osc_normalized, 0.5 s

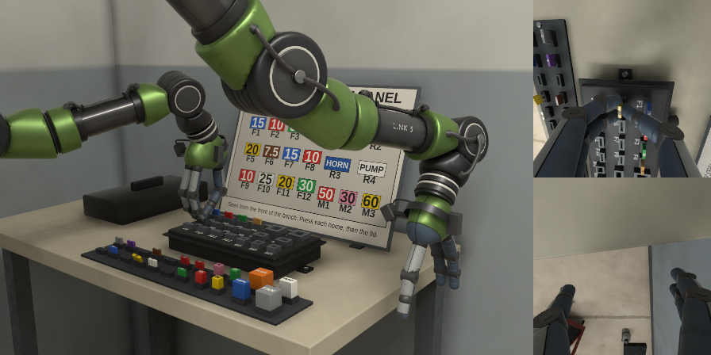R 568 -399 6, 0 0 -100, 100 0 0, 126, tips 0 -75 146, 12 74 147, -12 74 147. L 529 51 63, -12 1 -99, 99 -5 -12, 0, tips 0 6 143, 12 -10 146, -12 -8 147. Base. Camera -225 -773 376, 73 64 -22, 66 -75 -1

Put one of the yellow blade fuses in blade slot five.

[0.000, 0.000, 0.000, 0.000, 0.000, 0.000, -1.00, 0.000, 0.000, 0.000, 0.000, 0.000, 0.000, 0.000, 0.000, 0.000, 0.003, -0.003, 0.044, 0.000, 0.000, 0.000, 0.99, 0.000, 0.005, 0.007, 0.000, -0.008, 0.004, 0.000, -0.006, 0.002, 0.000, 0.000, 0.000]
